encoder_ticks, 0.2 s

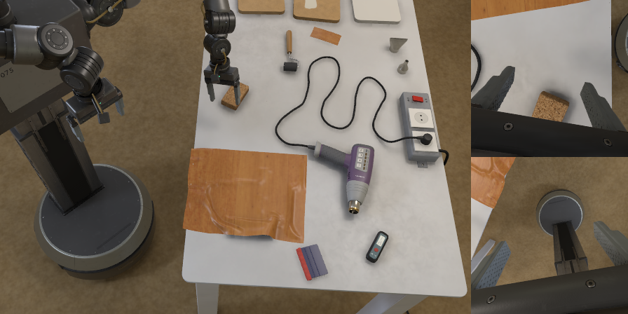R joints 153 -6 -119 104 -35 52 -150, 386 35 482, 0 0 -100, 0 -100 0, 110. L joints 26 97 -67 122 -28 -15 41, 339 510 115, 36 -13 -92, -85 -45 -28, 87. Torso joints 919. Camera 1094 -222 1543, -34 37 -87, 68 74 5
3791,1981,693,3231,1653,2641,342,110,2348,3147,1289,3440,1726,1880,2518,87,919

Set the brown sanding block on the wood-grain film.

3791,1981,692,3230,1653,2642,341,110,2341,3184,1304,3317,1670,2094,2443,95,919
